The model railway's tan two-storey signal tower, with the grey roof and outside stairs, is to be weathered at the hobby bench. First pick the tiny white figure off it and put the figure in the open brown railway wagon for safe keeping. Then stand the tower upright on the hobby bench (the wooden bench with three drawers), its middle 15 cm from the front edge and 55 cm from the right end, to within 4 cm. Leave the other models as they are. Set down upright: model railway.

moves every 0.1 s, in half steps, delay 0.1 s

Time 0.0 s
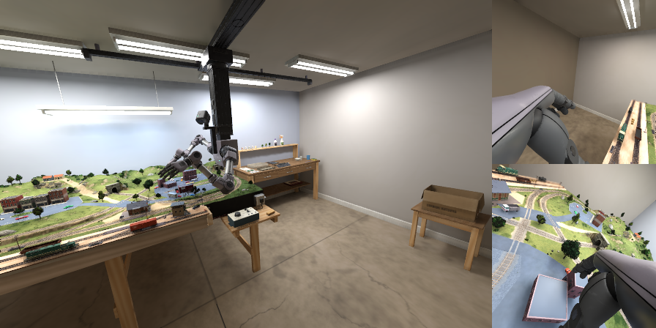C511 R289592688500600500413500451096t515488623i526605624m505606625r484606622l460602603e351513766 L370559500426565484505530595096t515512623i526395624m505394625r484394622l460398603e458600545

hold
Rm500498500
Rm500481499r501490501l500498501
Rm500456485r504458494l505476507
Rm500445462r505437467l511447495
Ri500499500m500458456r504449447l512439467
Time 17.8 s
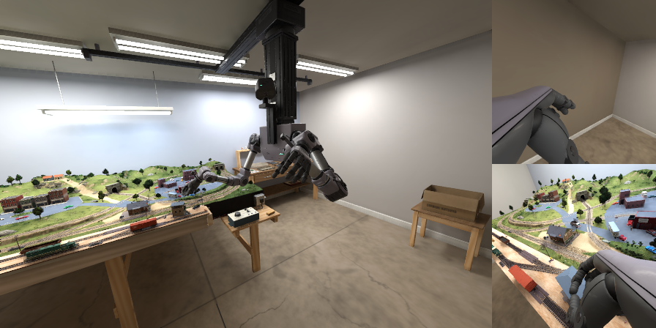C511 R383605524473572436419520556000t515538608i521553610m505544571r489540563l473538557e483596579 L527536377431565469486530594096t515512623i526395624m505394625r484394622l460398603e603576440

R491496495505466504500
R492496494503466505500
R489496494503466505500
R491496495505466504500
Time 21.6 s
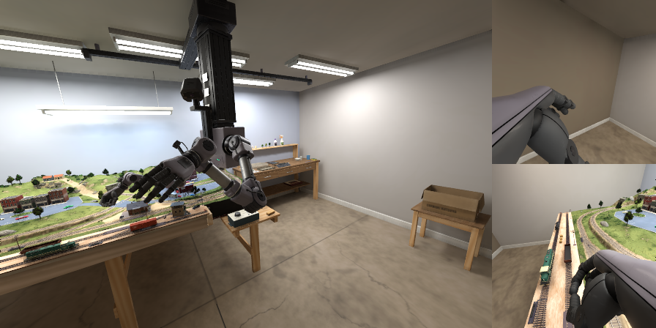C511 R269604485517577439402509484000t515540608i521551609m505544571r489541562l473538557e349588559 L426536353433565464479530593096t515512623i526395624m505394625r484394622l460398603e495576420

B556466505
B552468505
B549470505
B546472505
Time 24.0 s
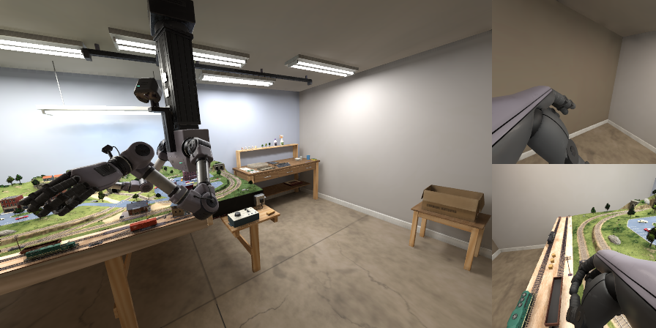C511 R225603471519577440402509480000t515540608i521551609m505544571r489541562l473538557e306587549 L387536346435565462476530592096t515512623i526395624m505394625r484394622l460398603e457576416

B449516500
B445517500
B441518501
B438519501
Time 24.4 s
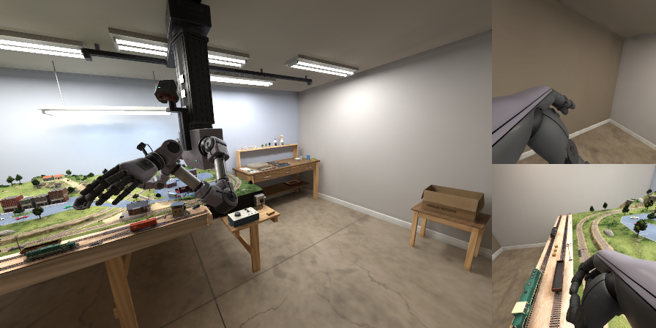C511 R247604483519577440402509480000t515540608i521551609m505544571r489541562l473538557e328587562 L409536358435565462476530592096t515512623i526395624m505394625r484394622l460398603e479576428

B434520501
B433521500
B433521500
B434520501
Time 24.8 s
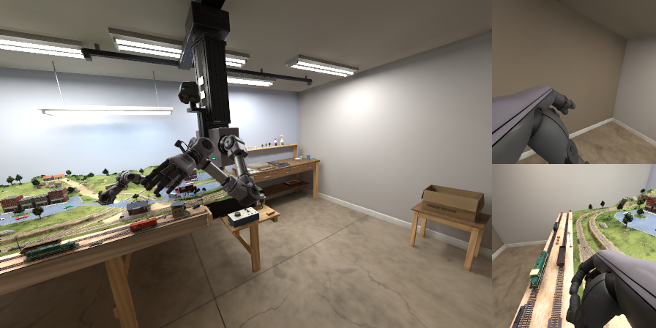C511 R274604498519577440402509480000t515540608i521551609m505544571r489541562l473538557e354587577 L436536373435565462476530592096t515512623i526395624m505394625r484394622l460398603e505576443

B435520501
B437519500
B440518500
B444517501
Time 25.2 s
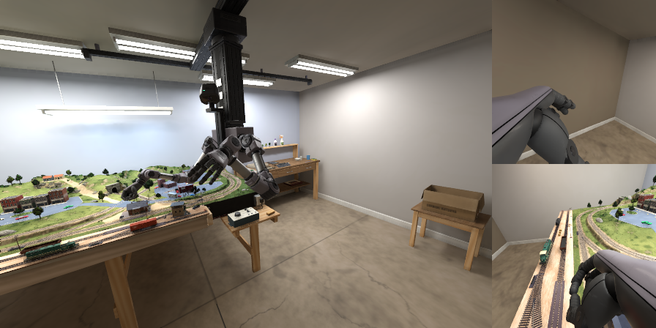C511 R302604514519577440402509480000t515540608i521551609m505544571r489541562l473538557e380587591 L464536390435565462476530592096t515512623i526395624m505394625r484394622l460398603e531576458

B448516501
B453515500
B458513500
B466510501
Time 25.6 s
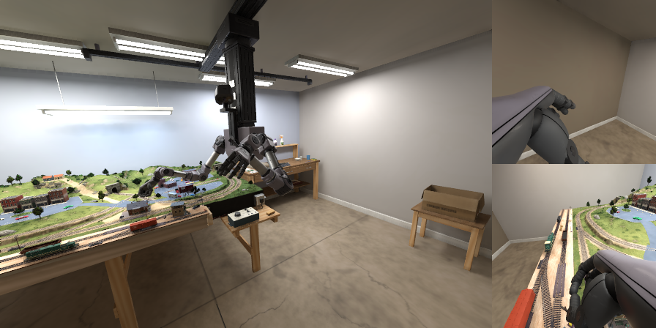C511 R319604524520577440402509480000t515540608i521551609m505544571r489541562l473538557e399588602 L481536399435565461475530592096t515512623i526395624m505394625r484394622l460398603e550576469

B472508501
B479506500
B486504500
hold
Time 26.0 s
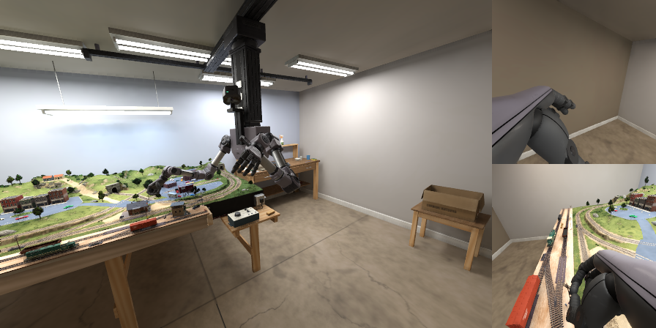C511 R328604529520577440403509479000t515540608i521551609m505544571r489541562l473538557e407588607 L490536404435565461475530592096t515512623i526395624m505394625r484394622l460398603e559576475

hold
hold
hold
hold
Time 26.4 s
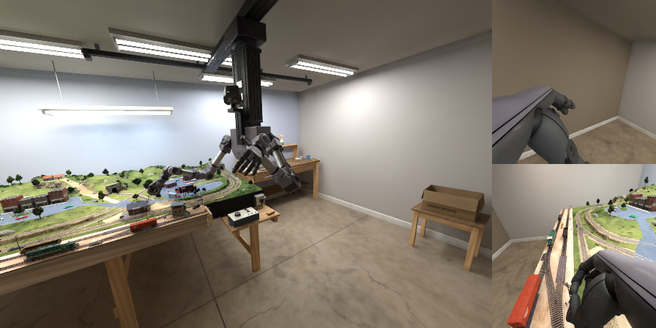C511 R327604528520577440403509479000t515540608i521551609m505544571r489541562l473538557e407587607 L490536404435565461475530592096t515512623i526395624m505394625r484394622l460398603e559576475

hold
R501508498502496501500r500500501
R505520497503490500500t500498500i500502500m500500501r500499502l500500501
R509536492506480499500t500496501i500506501m500500503r500499503l500500502
R512548489509472502500t500495501i500507501m500500504r500499503l500500503
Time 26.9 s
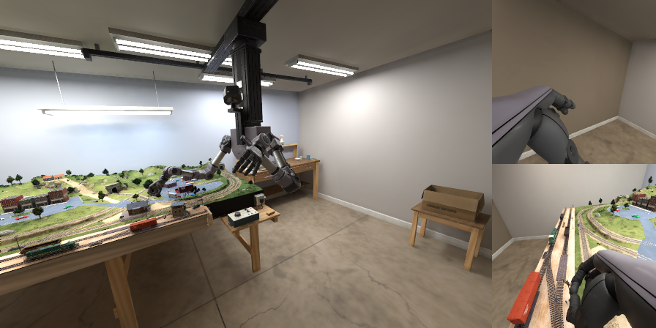C511 R328607528523578442404509474000t515539608i521552609m505544571r489540563l473538557e407587606 L490536404435565461475530592096t515512623i526395624m505394625r484394622l460398603e559576475

R513554487509470502500l500500502
R513558487509470502500i500502500m500500501
R511558486507474504500
R510558485506480502500
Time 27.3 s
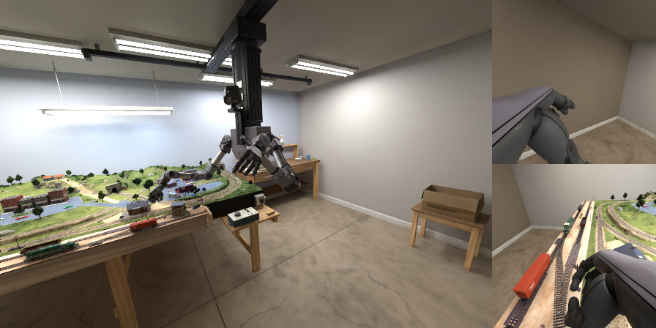C511 R331619526534582454412510454001t515535608i522558610m505544574r489540566l473538560e406586601 L490536404435565461475530592096t515512623i526395624m505394625r484394622l460398603e559576475

R508560484504488501500
R504554483
R501542486
R500528490
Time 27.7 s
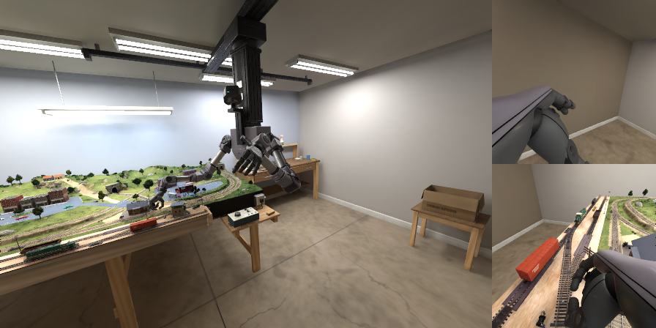C511 R333632522537583458416511447001t515534609i522558610m505544574r489540566l473538560e406585595 L490536404435565461475530592096t515512623i526395624m505394625r484394622l460398603e559576475

hold
R500504500
hold
hold
R502506494
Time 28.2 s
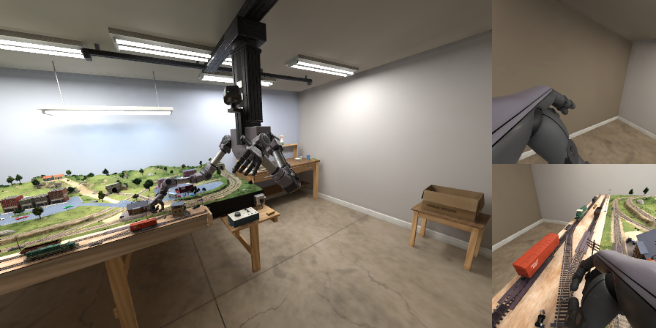C511 R333634521536583458416510447001t515534609i522558610m505544574r489540566l473538560e407585594 L490536404435565461475530592096t515512623i526395624m505394625r484394622l460398603e559576475

R505514488
R507518485
R506520487
R505516491
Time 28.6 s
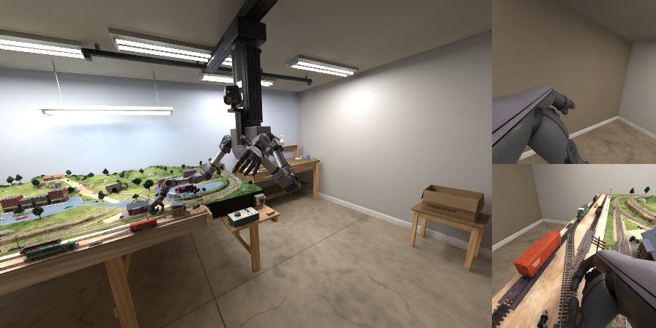C511 R334637519536583458416510447001t515534609i522558610m505544574r489540566l473538560e407584591 L490536404435565461475530592096t515512623i526395624m505394625r484394622l460398603e559576475

R504512493
R502510494
R503508497
R501504498
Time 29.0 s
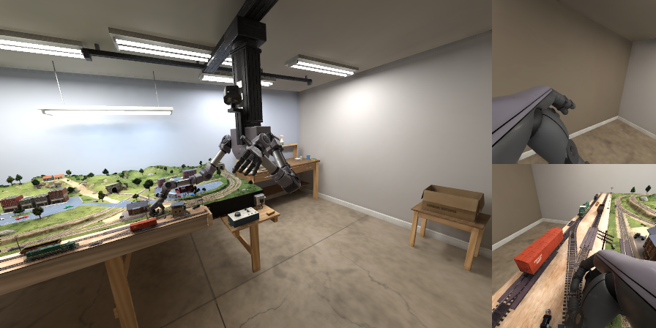C511 R335640517536583458416510447001t515534609i522558610m505544574r489540566l473538560e408584590 L490536404435565461475530592096t515512623i526395624m505394625r484394622l460398603e559576475

hold
hold
hold
Rt500504500i499496500
Rt500506500i499495500
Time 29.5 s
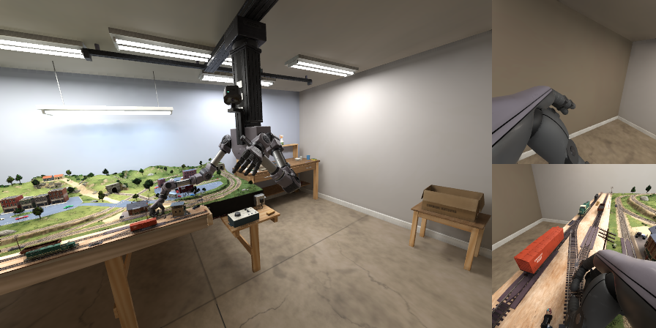C511 R335640517536583458416510447001t515535609i522558610m505544574r489540566l473538560e408584590 L490536404435565461475530592096t515512623i526395624m505394625r484394622l460398603e559576475

Ri499495500
Rt500504500i499495500
Rt500499500i500499500
Rt501501498i500498498m500500499r500501499l500500499
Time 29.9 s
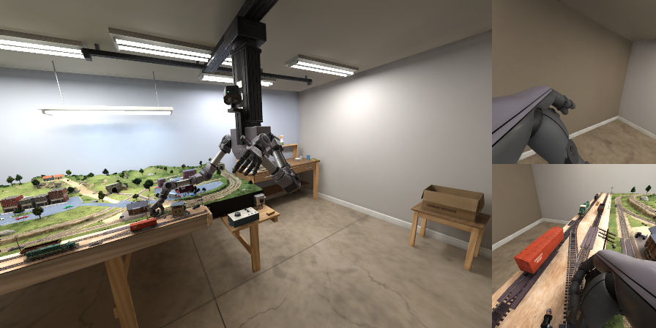C511 R335640517536583458416510447000t515539609i521553611m505544574r489540566l473538560e408584590 L490536404435565461475530592096t515512623i526395624m505394625r484394622l460398603e559576475

Rt501502498m500500497r500501498l500500497
Rt501504498i500497498r500500497
Rm500500497r500500497
R500494500m500500497r500500497l500501498
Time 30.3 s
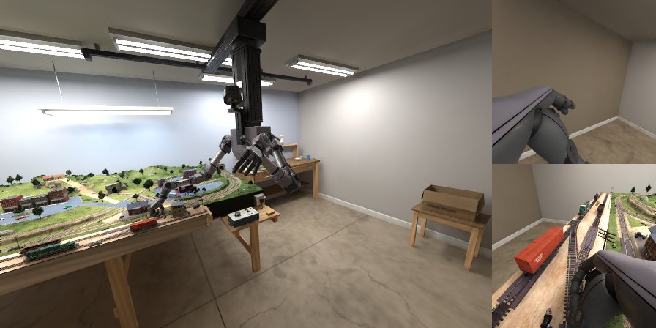C511 R335640517536583458416510447000t515540608i521552609m505544571r489540563l473538557e408584590 L490536404435565461475530592096t515512623i526395624m505394625r484394622l460398603e559576475

R499484502t501502499m500500497r500501498
R498472506
R497460510
R494444516
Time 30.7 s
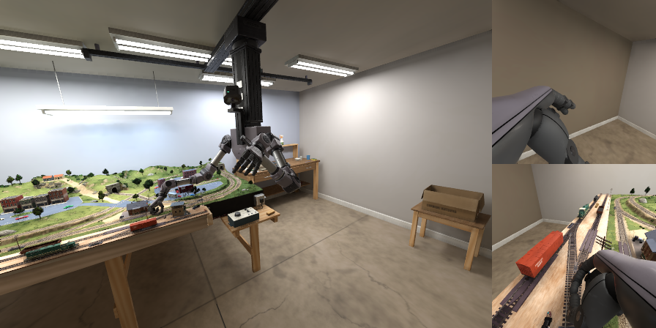C511 R334635518536584458415510448000t515540608i521552609m505544568r488541561l473539555e408585592 L490536404435565461475530592096t515512623i526395624m505394625r484394622l460398603e559576475

R492428522
R491422529500506500500
R492424532500514500500
R492432532500520497500
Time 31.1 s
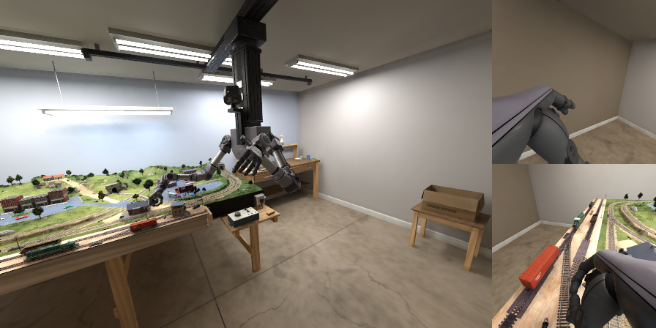C511 R332616525532584456412510454000t515540608i521552609m505544568r488541561l473539555e407586600 L490536404435565461475530592096t515512623i526395624m505394625r484394622l460398603e559576475

R491442529500526497500
R494452526500526500500
R495458525500524500500
R493466521500520500500
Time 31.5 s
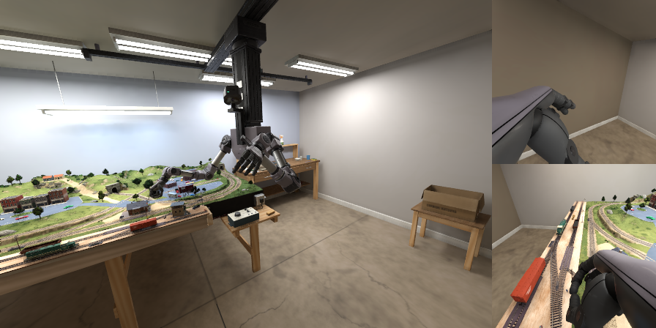C511 R331607530524584451405510470000t515540608i521552609m505544568r488541561l473539555e407587606 L490536404435565461475530592096t515512623i526395624m505394625r484394622l460398603e559576475

R495478512500514500500
R499488507498508499500
hold
hold
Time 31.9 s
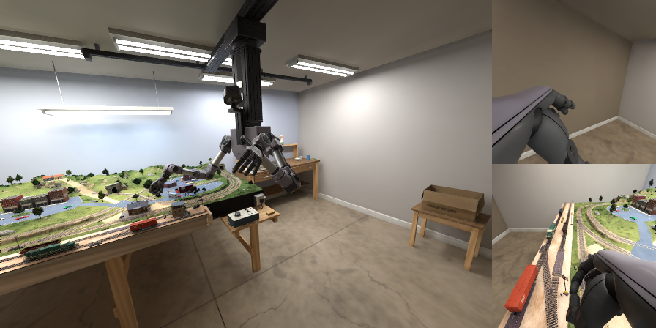C511 R330603532521583449403510477000t515540608i521552609m505544568r488541561l473539555e407588608 L490536404435565461475530592096t515512623i526395624m505394625r484394622l460398603e559576475

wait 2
B501500500
B504498500
B510495501
B517491502
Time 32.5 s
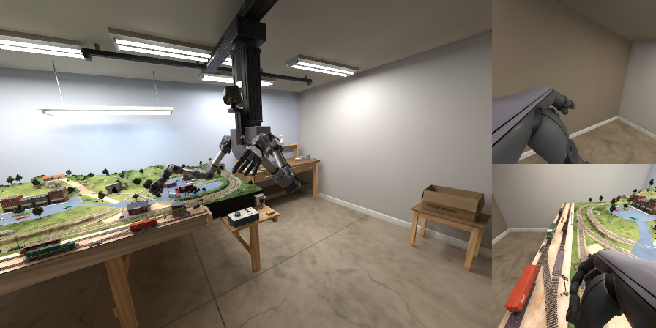C511 R329604532521583449403511477000t515540608i521552609m505544568r488541561l473539555e405588607 L489536404435565461475530592096t515512623i526395624m505394625r484394622l460398603e557576474

R498498499 B524488503
B531485504
B537482504
B543478505
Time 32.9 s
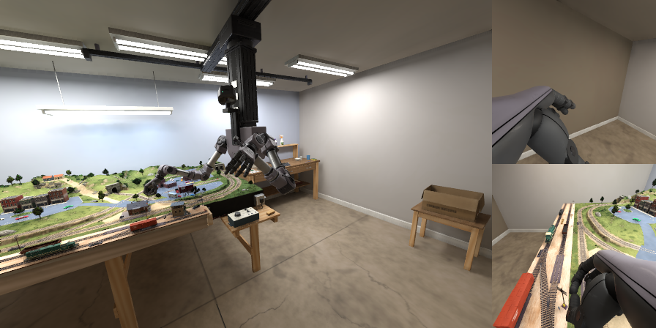C511 R318604525522583449404511476000t515540608i521552609m505544568r488541561l473539555e392588601 L479536399435565461474530592096t515512623i526395624m505394625r484394622l460398603e545576469

B547476505
B552474506
B556472507
B558471507
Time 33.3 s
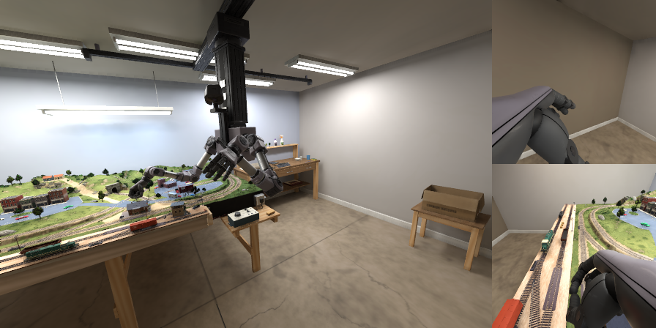C511 R292604511523583449404510474000t515540608i521552609m505544568r488541561l473539555e368587590 L456536388436565459472530591096t515512623i526395624m505394625r484394622l460398603e523576461

B560470507
B563469507
B563469507
B562469507
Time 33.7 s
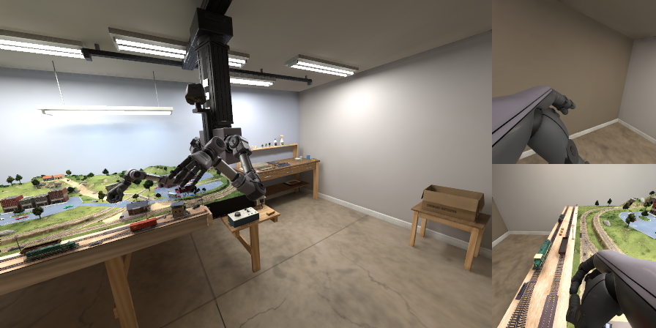C511 R269603498524583450405510472000t515540608i521552609m505544568r488541561l473539555e339587576 L435536378437565458471530591096t515512623i526395624m505394625r484394622l460398603e497576451

B561469507
B559471507
B556472506
B553473506
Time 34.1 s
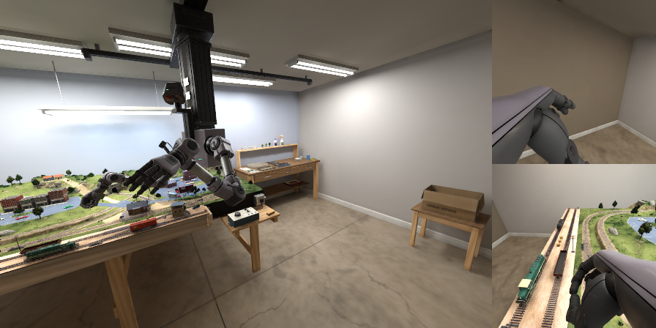C511 R243603482525583450405510470000t515540608i521552609m505544568r488541561l473539555e312587562 L412536366438565457469530590096t515512623i526395624m505394625r484394622l460398603e473576440

B549475506
B546477506
B540481504
B534483504
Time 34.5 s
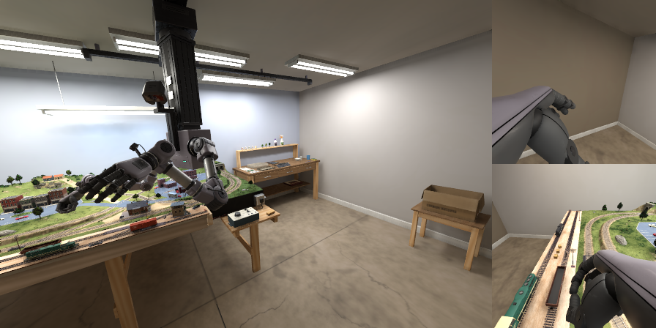C511 R220603468526583451406510468000t515540608i521552609m505544568r488541561l473539555e291587550 L391536355439565456467530590096t515512623i526395624m505394625r484394622l460398603e454576431

B527486503
B520490502
B513494501
Rt500502499i500498499 B506497501
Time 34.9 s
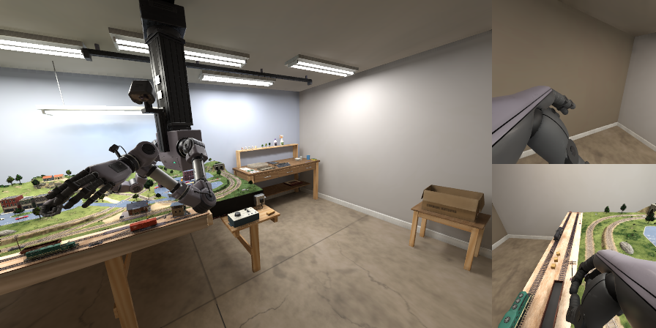C511 R212603462526583451406510467000t515540608i521552609m505544568r488541561l473539555e281587545 L383536350439565455467530589096t515512623i526395624m505394625r484394622l460398603e445576427

hold
hold
hold
hold
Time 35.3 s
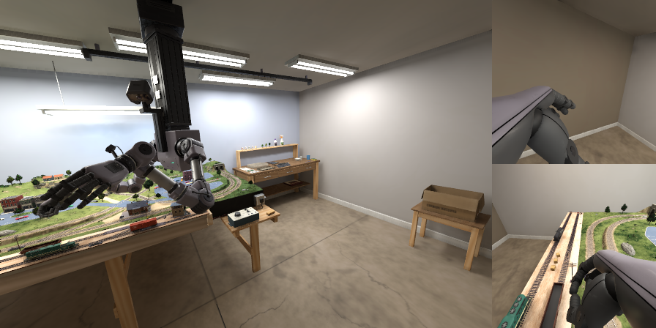C511 R211603462526583451406510467000t515540608i521552609m505544568r488541561l473539555e281587545 L383536350439565455466530589096t515512623i526395624m505394625r484394622l460398603e445576427

R499508492
R501520480
R501538462
R499552448
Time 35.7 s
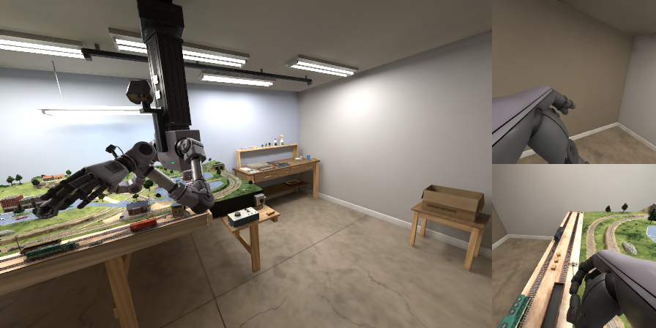C511 R211607459526583451406511467000t515540608i521552609m505544568r488541561l473539555e283588540 L383536350439565455466530589096t515512623i526395624m505394625r484394622l460398603e445576427

R501560442
R501562442502500501500
R501556454
R501552467
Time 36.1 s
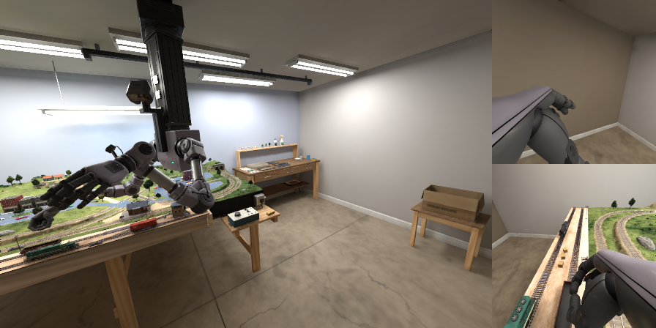C511 R211621446527583452406511467000t515540608i521552609m505544568r488541561l473539555e286586527 L383536350439565455466530589096t515512623i526395624m505394625r484394622l460398603e445576427

R501550483
R501546493
R501536496
R501524498
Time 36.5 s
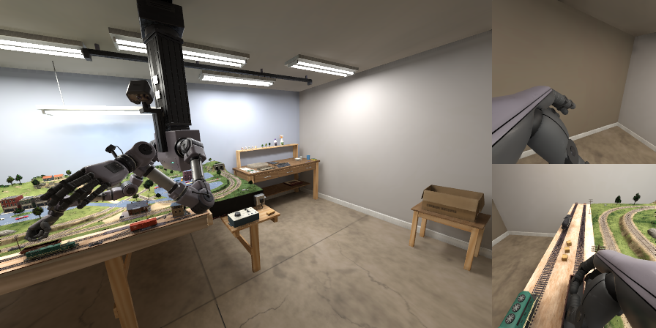C511 R211631443526583452406511467000t515540608i521552609m505544568r488541561l473539555e287586524 L383536350439565455466530589096t515512623i526395624m505394625r484394622l460398603e445576427

R500512500500500500500
hold
hold
R500506500
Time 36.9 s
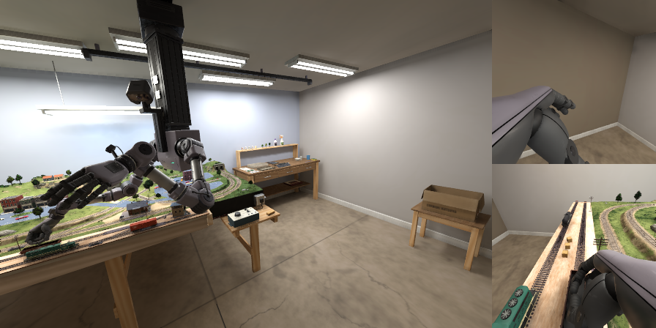C511 R211632443527583452406511467000t515540608i521552609m505544568r488541561l473539555e287586524 L383536350439565455466530589096t515512623i526395624m505394625r484394622l460398603e445576427

R500514500
R500514500
R500512500
R500510500
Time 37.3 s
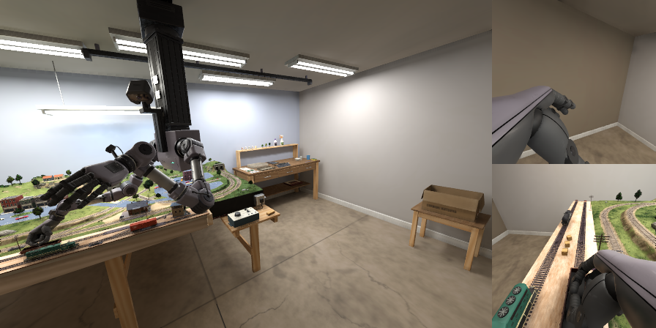C511 R211635443527583452406511467000t515540608i521552609m505544568r488541561l473539555e287586523 L383536350439565455466530589096t515512623i526395624m505394625r484394622l460398603e445576427

R500506500
R500502500
hold
Rt500501500i500499500
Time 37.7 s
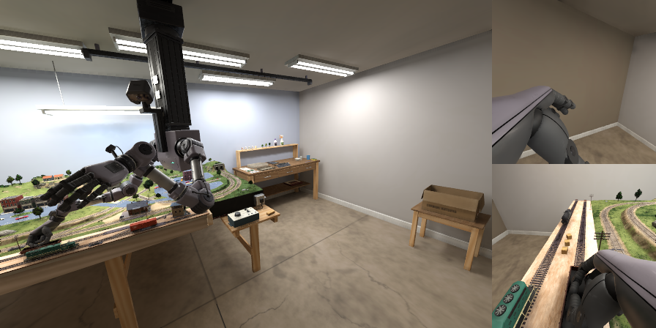C511 R211636443527583452406511467000t515540608i521552609m505544568r488541561l473539555e287585523 L383536350439565455466530589096t515512623i526395624m505394625r484394622l460398603e445576427

Rt500499500i500501500
hold
Rt500499500i500501500
Rt500499500i500501500
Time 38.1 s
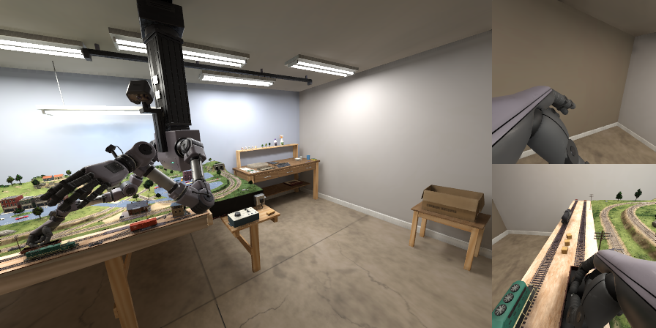C511 R211636443526583452406511467000t515538608i521553610m505544568r488541561l473539555e287586523 L383536350439565455466530589096t515512623i526395624m505394625r484394622l460398603e445576427

Rt500497500i500503500
Rt501494500i501506500m500500502r500500502l500500501
Rt501495500m500500504r500499503l500499503
Rm500500504r500499504
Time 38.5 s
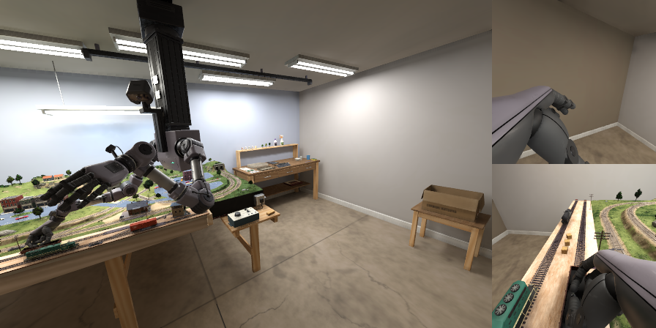C511 R211636443526583452406511467002t515534608i522559610m505544570r489541562l473538556e287586523 L383536350439565455466530589096t515512623i526395624m505394625r484394622l460398603e445576427

Rm500500503l500499503
Rm500500502r500500502
hold
Rm500500501r500500501
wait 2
R499488502
R499472502
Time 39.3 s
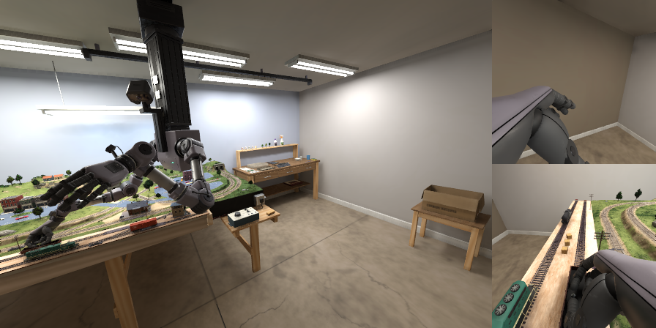C511 R211635443526583452406511467004t515533608i522560610m505544574r489540566l473537559e287586523 L383536350439565455466530589096t515512623i526395624m505394625r484394622l460398603e445576427

R498460506
R498450512
R501434521
R501418530
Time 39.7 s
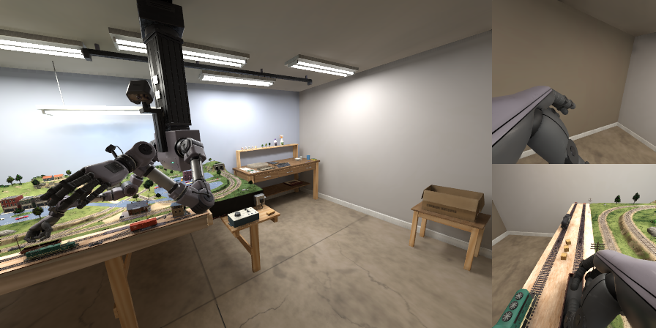C511 R211626445526584452406510467004t515533608i522560610m505544574r489540566l473537559e287587527 L383536350439565455466530589096t515512623i526395624m505394625r484394622l460398603e445576427

R500416544497504500500
R500424554496506499500
R500438557496506499500
R499452551496508499500
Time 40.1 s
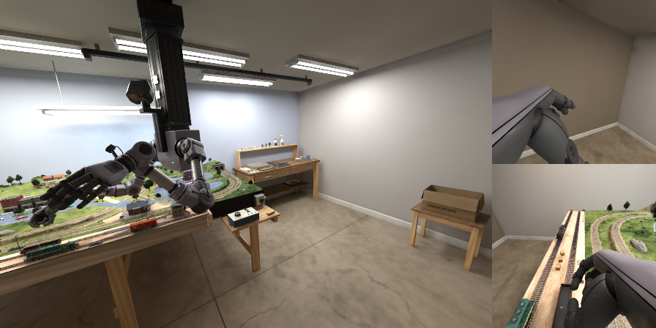C511 R211609455524583449405509470004t515533608i522560610m505544574r489540566l473537559e284589539 L383536350439565455467530589096t515512623i526395624m505394625r484394622l460398603e445576427

R501466537
R501480521498504499500
R500492510
R500498503
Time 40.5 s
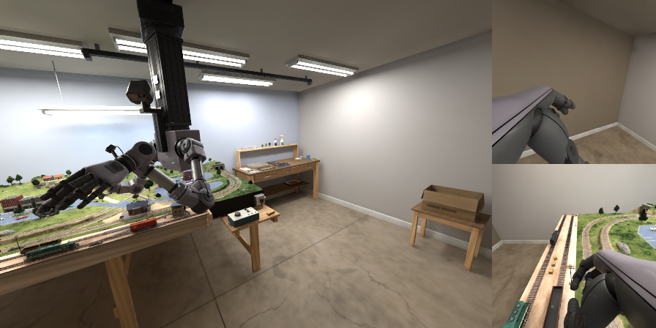C511 R211602462522582447404509475004t515533608i522560610m505544574r489540566l473537559e283589546 L383536350439565455467530589096t515512623i526395624m505394625r484394622l460398603e445576427

hold
hold
B499500500
B497502499
